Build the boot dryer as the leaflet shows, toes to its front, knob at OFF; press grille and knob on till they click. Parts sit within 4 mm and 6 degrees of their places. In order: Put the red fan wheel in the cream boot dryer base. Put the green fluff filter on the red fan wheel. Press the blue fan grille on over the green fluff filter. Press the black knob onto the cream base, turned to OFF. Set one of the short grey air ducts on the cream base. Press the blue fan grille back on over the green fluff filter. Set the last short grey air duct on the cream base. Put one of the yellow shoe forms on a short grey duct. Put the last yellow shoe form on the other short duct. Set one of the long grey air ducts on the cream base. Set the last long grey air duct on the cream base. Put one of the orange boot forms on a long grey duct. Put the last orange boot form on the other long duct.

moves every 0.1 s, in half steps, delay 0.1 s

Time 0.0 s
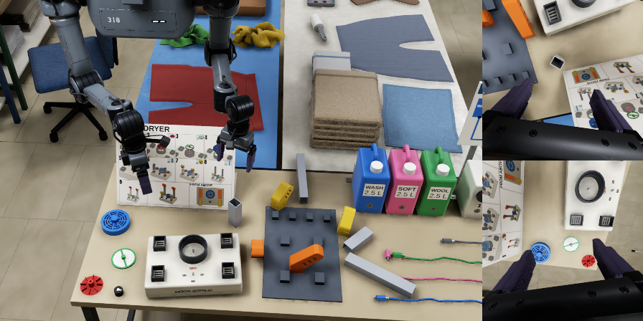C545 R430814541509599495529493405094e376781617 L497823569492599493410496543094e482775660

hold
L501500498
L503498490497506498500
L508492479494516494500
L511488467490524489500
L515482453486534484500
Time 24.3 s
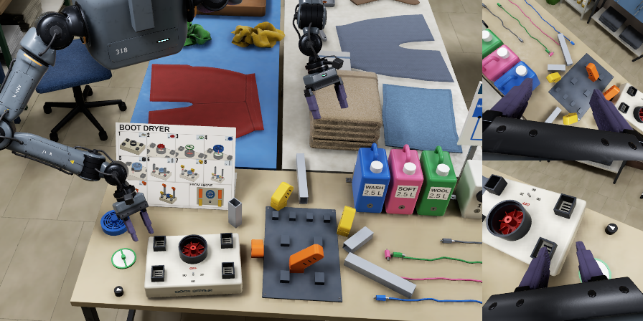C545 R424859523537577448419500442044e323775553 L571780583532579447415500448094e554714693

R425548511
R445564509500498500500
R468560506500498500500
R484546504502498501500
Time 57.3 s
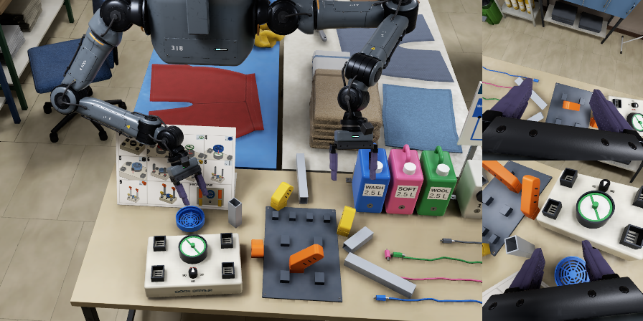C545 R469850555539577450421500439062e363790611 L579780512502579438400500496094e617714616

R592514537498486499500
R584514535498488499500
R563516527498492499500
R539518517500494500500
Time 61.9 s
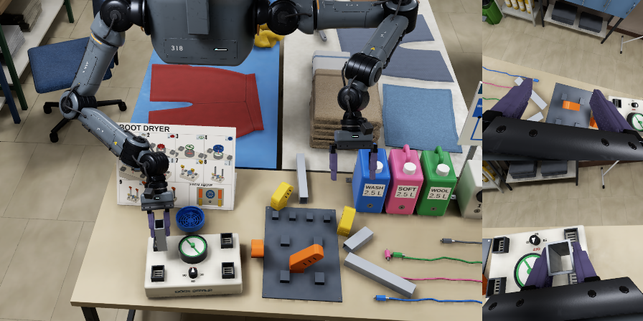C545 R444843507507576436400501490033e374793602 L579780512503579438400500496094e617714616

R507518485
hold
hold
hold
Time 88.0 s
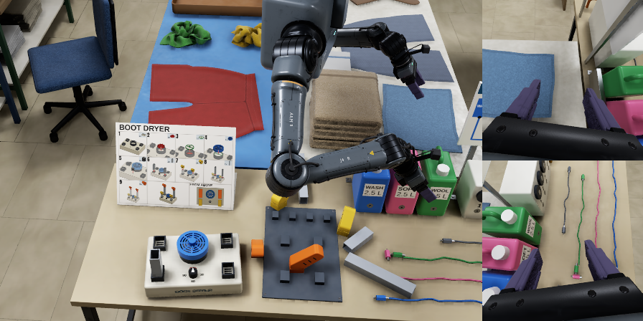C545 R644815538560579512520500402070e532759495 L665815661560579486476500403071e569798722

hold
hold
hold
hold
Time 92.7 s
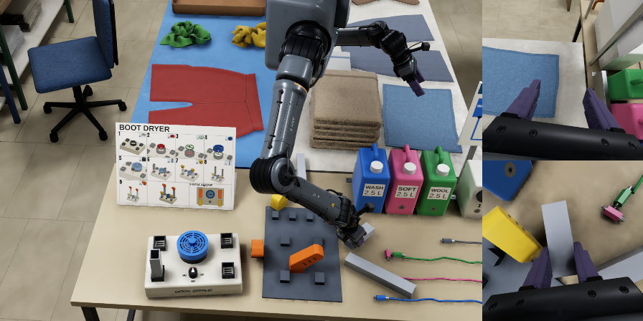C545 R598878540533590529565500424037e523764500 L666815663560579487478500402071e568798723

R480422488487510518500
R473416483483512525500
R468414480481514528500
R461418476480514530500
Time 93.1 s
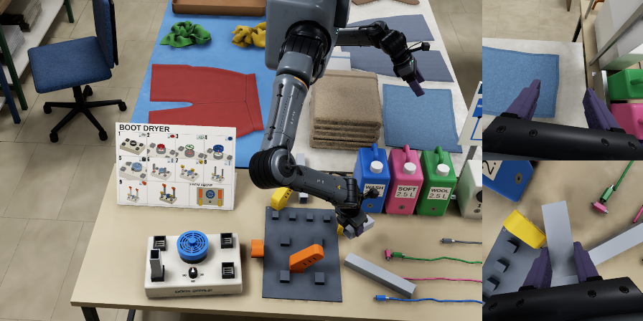C545 R594861537523596518560500420037e523752494 L666815663560579487478500402071e568798723

R449426469481514531500
R436434463481514531500
R426448457481514531500
R419464453483514532500
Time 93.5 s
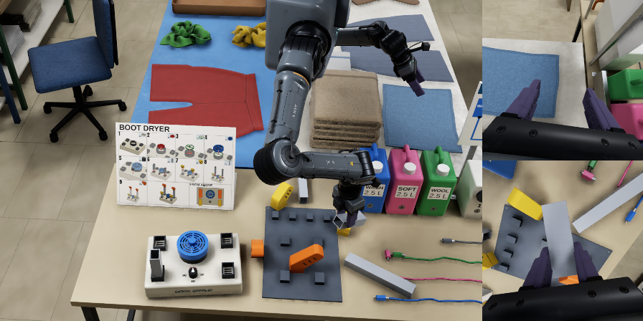C545 R583845531503600502551500414037e525743491 L666815663560579487478500402071e568798723

R413476451485514533500
R411482453485514533500
R429490464489512526500
R448496473493508519500
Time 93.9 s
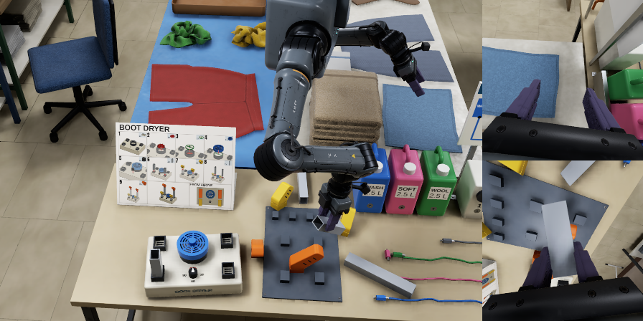C545 R564838520480597490542500409037e525738490 L666815663560579487478500402071e568798723

R458498477494506517500e510488495
R461498479495506516500e514480492
R463498480494506513500e513480494
R460500481494506513500e510482495
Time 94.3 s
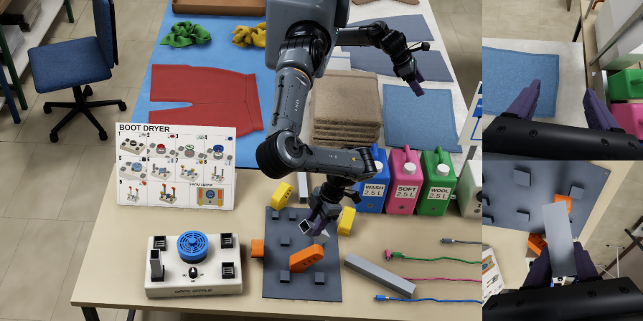C545 R555837515467593487537500407037e527735489 L666815663560579487478500402071e568798723

R463498480496506514500e510484495
R464498483496506514500e512488496
R464498483494506513500e515488495
R462498482496506514500e514488497
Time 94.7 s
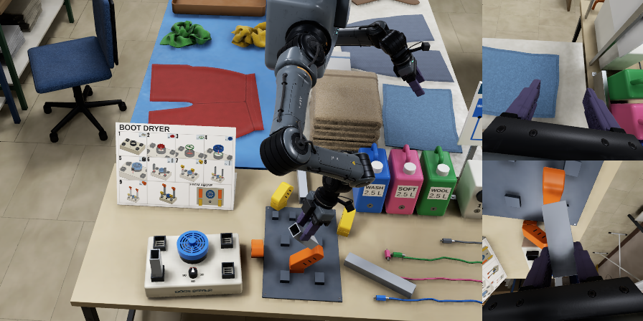C545 R546837510457589485532500405037e529732488 L666815663560579487478500402071e568798723

R456498476495506516500e514488497 Le500500500
R448496473495508520500e514492497
R447496472495508520500e516492496
R433496468494510525500e518492497
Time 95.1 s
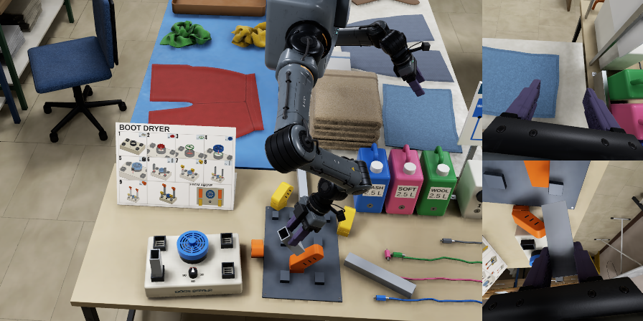C545 R537837505446582485527500404037e532729487 L666815663560579487478500402071e568799723

R419498460493512531500e523496497 Le499500502
R410500455494514534500e527506498
R410500455494514534500e529514499
R416510458494514534500e537530501
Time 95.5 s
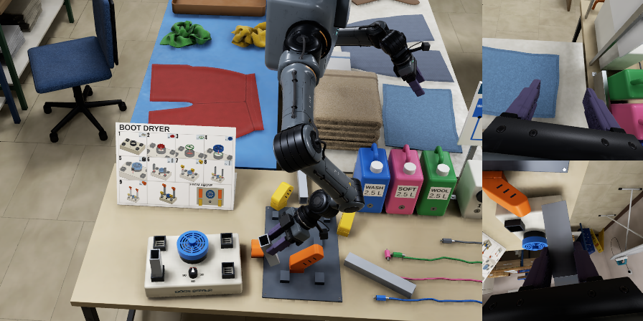C545 R520836497428568487518500402037e537729487 L666815663560579487478500402071e567799722

R424522463495512532500e541548506 Le504496505
R446530474499510525500e537554508
R470534488500508516500e533552511
R489524495498504508500e521534508
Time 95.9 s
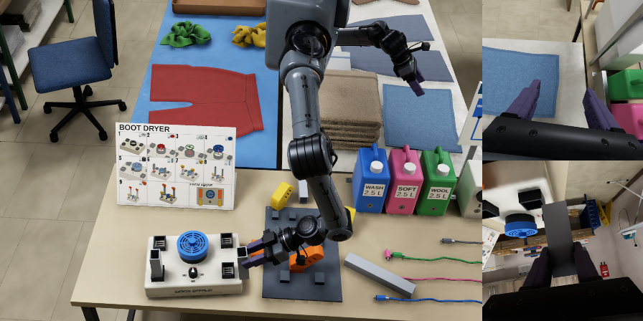C545 R503841488413548493508500400037e545738488 L666815663560579487478501402071e568798723

R498510499499500502500
hold
hold
R488502516502500501500
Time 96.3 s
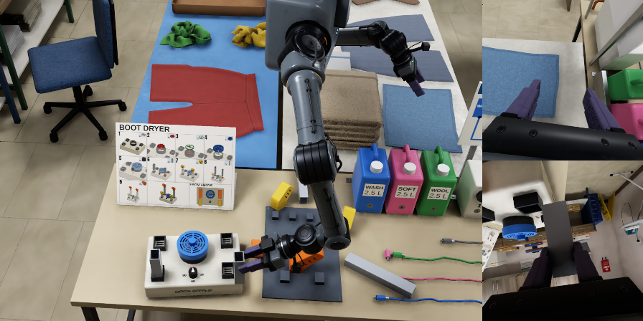C545 R502844488411545494507499400037e548742489 L666815663560579487478500402071e568798723

R476504535501500503500
R470506545501500503500
R471508543501498503500
R475508537501498503500
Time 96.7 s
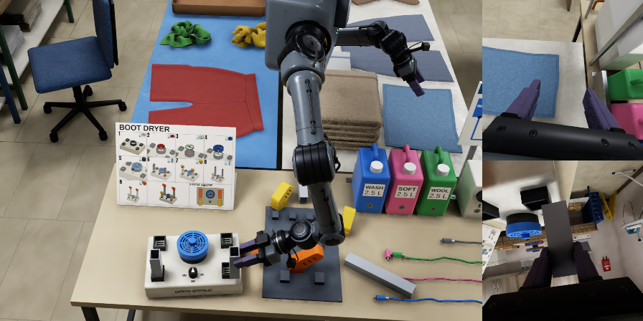C545 R498845494410544494507500400037e547744489 L666815663560579487478500402071e568798723

R481506531501500503500
R490508517
R497514505
R500518500
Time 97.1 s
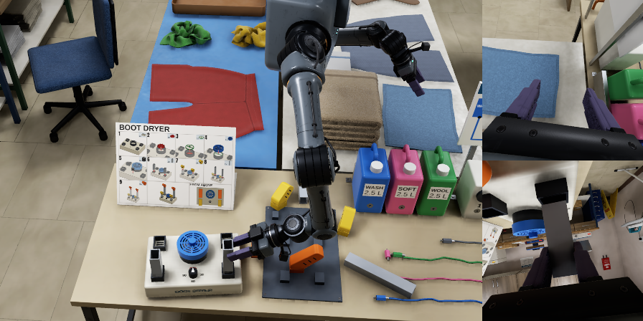C545 R493846500410542493508500400037e548747490 L666815663560579487478500402071e568798723

R500516500
R500510500
hold
R499510502502500497500
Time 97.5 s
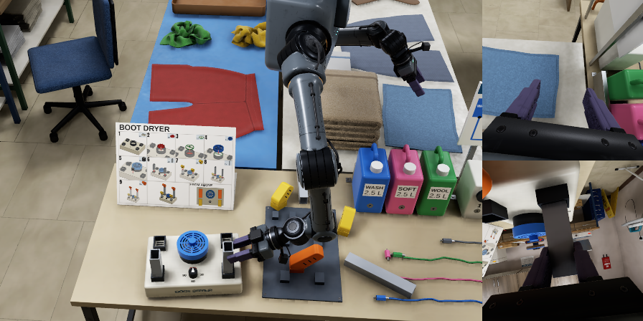C545 R493848500409541493507500400037e550749491 L666815663560579487478500402071e568798723

hold
hold
R499500502
R499492502499500497500
R502490504495500504500
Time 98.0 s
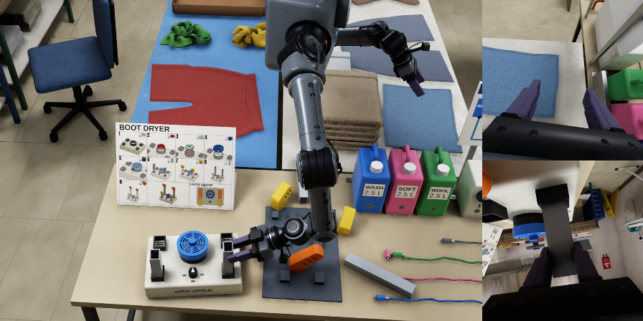C545 R493848500410542493508501400037e548748490 L666815663560579487478500402071e568798723

R504492505489500510500
R508496507488500512500
R506496506488500512500
R506498506487500511500
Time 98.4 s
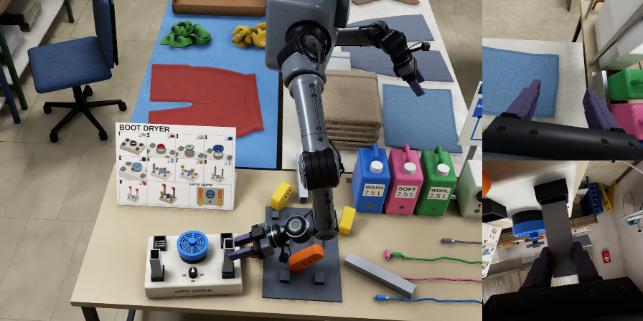C545 R494847501407537491508495400037e552751492 L666815663560579487478500402071e568798723

R504500505487500511500
R502506504
R502510504
R504508505
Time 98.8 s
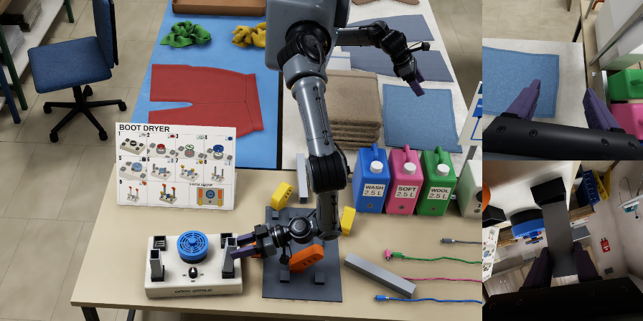C545 R495847502405529488508487401037e557757495 L666815663560579487478501402071e568798723

R509506508
R506504506504500498500
R499504502509500494500
R494506499516500489500
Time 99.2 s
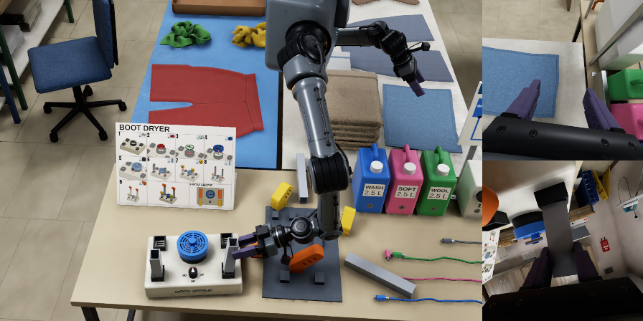C545 R496848503405530488509486401037e558758496 L666815663560579487478500402071e568798723

R491510495520500486500
R490512494518502485500
R490514494516502486500
R495506497511500493500
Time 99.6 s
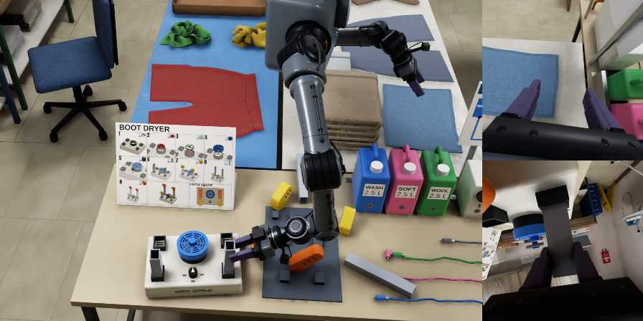C545 R494850501408539491508496400037e552752492 L666815663560579487478500402071e568798723

hold
hold
R499508502
R497516501
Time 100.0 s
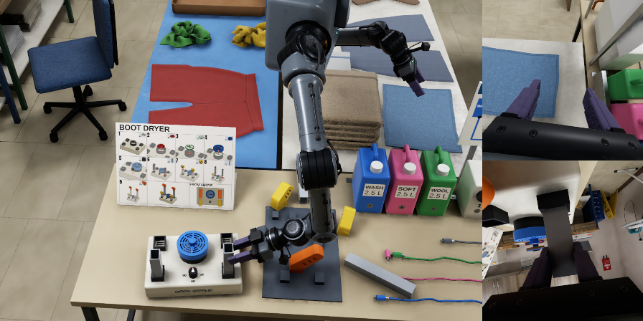C545 R494850500410542493508500400037e550750491 L666815663560579487478500402071e568798723

R499518502
R497514501e497514505
R497508501
hold
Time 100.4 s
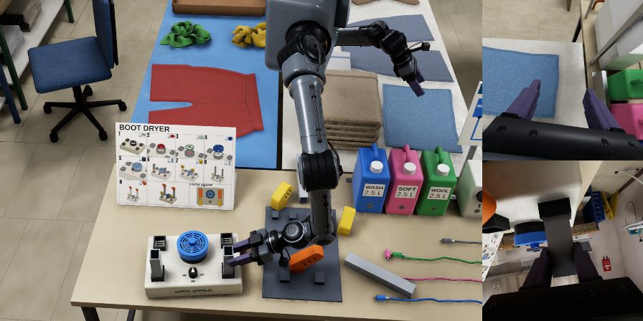C545 R494854500410543493508500400037e550753492 L666815663560579487478500402071e568798723

hold
R499500502500500500516
R499498502500500500522
R499498502502500501500
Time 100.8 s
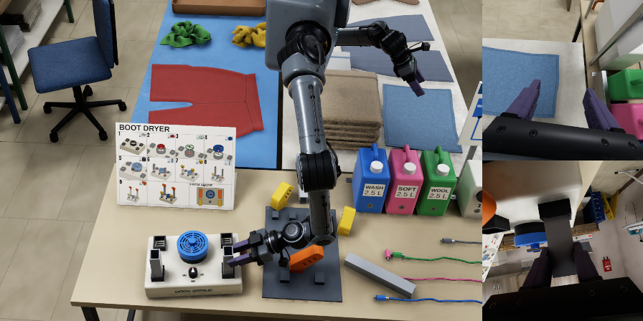C545 R493854500410543493507500400037e550753492 L666815663560579487478500402071e568798723

hold
hold
hold
hold
